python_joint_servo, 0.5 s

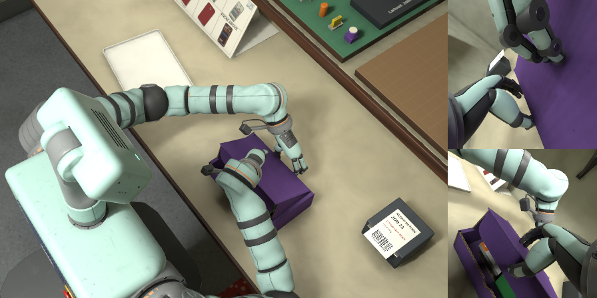R joints 43 17 -46 121 53 -114 87, 412 30 128, 7 13 -99, 92 36 12, 48, tips 12 10 104, 17 71 106, 4 71 105. L joints 55 22 -39 73 97 -85 -17, 523 17 60, 0 0 -100, -13 99 0, 50, tips 12 -8 104, 17 -71 105, 3 -71 106. Torso joints 295. Base. Camera -35 -471 1312, 31 42 -85, 81 -59 0
right.servo_j([0.749, 0.304, -0.797, 2.108, 0.931, -1.985, 1.516])
right.gripper.move(0.048)
right.move_thumb(0.012, 0.010, 0.104)
right.move_index(0.017, 0.071, 0.106)
right.move_middle(0.004, 0.071, 0.105)
left.servo_j([0.962, 0.392, -0.679, 1.280, 1.689, -1.484, -0.292])
left.gripper.move(0.050)
left.move_thumb(0.012, -0.008, 0.104)
left.move_index(0.017, -0.071, 0.105)
left.move_middle(0.003, -0.071, 0.106)
torso.move(0.295)
base.move(0.000, 0.000, 0.000)

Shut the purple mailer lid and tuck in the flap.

right.servo_j([0.657, 0.374, -0.987, 2.191, 0.502, -1.780, 1.485])
right.gripper.move(0.033)
right.move_thumb(0.010, 0.016, 0.104)
right.move_index(0.018, 0.070, 0.106)
left.servo_j([0.959, 0.394, -0.680, 1.288, 1.686, -1.482, -0.286])
left.gripper.move(0.051)
left.move_thumb(0.017, -0.007, 0.105)
left.move_index(0.018, -0.070, 0.105)
